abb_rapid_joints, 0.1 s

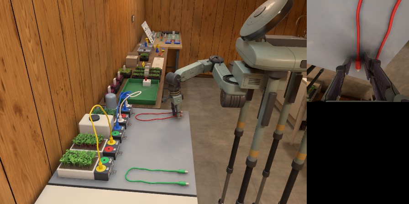R joints 88 101 -86 135 -75 94 24, 507 -130 22, -16 -7 -99, 39 -92 0, 34. Torso joints 619. Base. Camera 560 1157 751, 7 -89 -45, -100 -9 2
MoveAbsJ [87.8,101.1,-86.1,134.6,-75.3,94.1,23.7], vmax, fine, tool0;
g_MoveTo 34.4;
Set_torso [618.9];
Set_base [0.0,0.0,0.0];

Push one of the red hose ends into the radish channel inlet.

g_MoveTo 0.4;
